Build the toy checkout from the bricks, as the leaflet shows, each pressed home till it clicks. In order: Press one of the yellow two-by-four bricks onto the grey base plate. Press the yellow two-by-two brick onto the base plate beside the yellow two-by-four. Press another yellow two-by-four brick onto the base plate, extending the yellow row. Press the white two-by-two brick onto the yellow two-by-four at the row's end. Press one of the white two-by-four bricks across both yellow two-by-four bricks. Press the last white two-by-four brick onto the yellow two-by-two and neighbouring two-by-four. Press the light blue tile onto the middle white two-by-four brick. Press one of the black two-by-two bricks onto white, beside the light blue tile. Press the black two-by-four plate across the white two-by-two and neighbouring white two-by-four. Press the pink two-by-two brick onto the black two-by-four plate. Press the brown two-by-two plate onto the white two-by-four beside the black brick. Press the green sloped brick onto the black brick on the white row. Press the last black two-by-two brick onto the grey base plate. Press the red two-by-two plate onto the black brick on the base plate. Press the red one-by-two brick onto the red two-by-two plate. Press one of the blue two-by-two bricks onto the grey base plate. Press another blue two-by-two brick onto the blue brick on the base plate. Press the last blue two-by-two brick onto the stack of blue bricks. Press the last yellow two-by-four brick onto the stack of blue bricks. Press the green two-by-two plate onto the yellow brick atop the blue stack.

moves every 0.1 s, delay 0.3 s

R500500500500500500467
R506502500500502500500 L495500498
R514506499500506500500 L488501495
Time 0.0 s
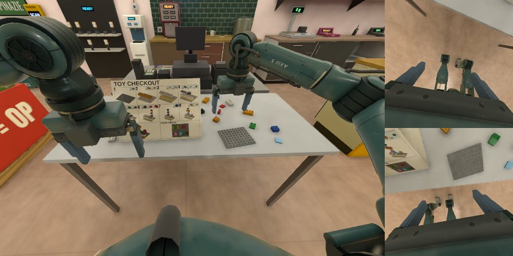C541 R534577358501600500599499514110e589538311 L453567297500600499599500514110e382525275 E492541

R527511498500509500500 L477502490
R539515497500510500500 L466502486
R547518497500510500500 L458502483
R549520497500510500500 L454503481
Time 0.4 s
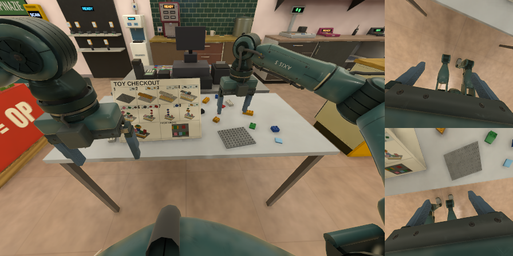C541 R538578357501600500600499509085e591539310 L450568296500600499599500514110e381525273 E492541

R550520498500510500500 L453503481
R550520497500510500500 L453503481
R551520497500509500500 L453503481
R551520497500509500500 L453503481
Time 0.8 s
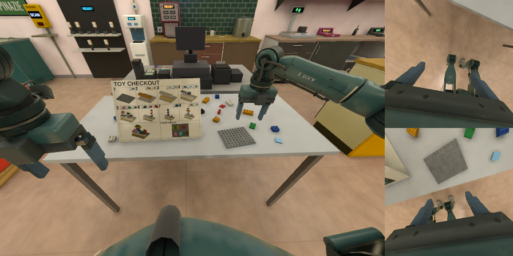C541 R557586356500600500600500494077e603542301 L432569289500600499599500514110e369531256 E492541

R550520497500510500500 L452503481
R550520497500510500500 L453503481
R550520497500510500500 L456503482
R551520497500510500500 L461502485500500501500
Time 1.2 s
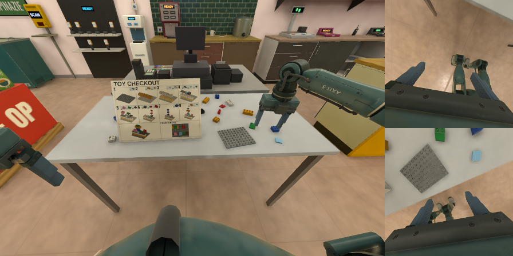C541 R579594355500600500598500481077e613546291 L412570281500600499599500514110e363538233 E492541

R551520497500509499500 L469502488
R550520497500509499500 L479501492
R550520497501510500500 L488501495
R550520497501510500500
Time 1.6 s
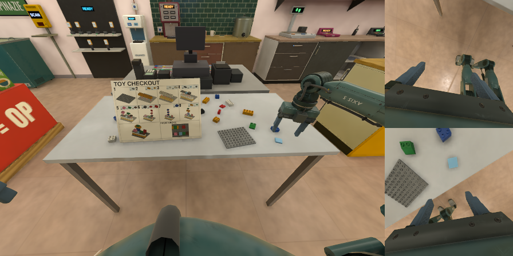C541 R600603353500600499594500466077e619547282 L394571274500600499599500514110e363543213 E492541

R548519497500510500500
R543517498500510500500
R534514498500509499500e499501502
R525509498500509499500e499499502 Le499503502
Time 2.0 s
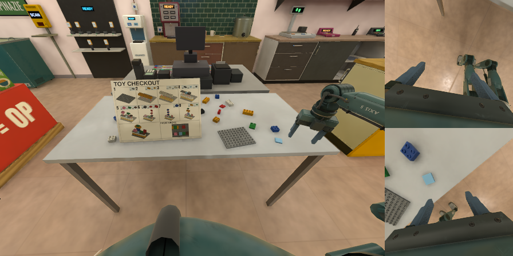C541 R621611351500600500589500454077e622549277 L390571272500600499599500514110e364544207 E492541

R514505499500507500500
R505502500
hold
hold
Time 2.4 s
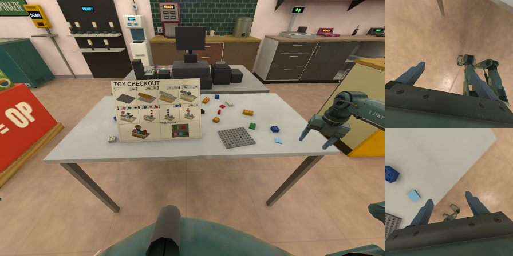C541 R634616350500600500582500442077e622549278 L390571272500600499599500514110e364544208 E492541

R500500500
B504499504
B515495515
B529491530
B543487544
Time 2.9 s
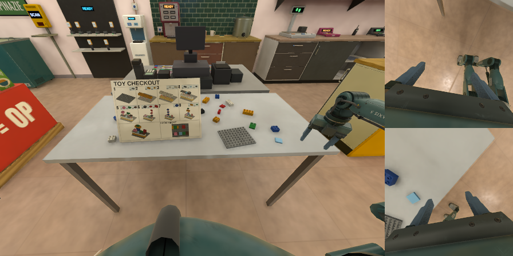C541 R634616350500600500581500441077e622549278 L390571272500600499599500514110e364544208 E492541

B553485553
B558483558
B558484559
B553485555
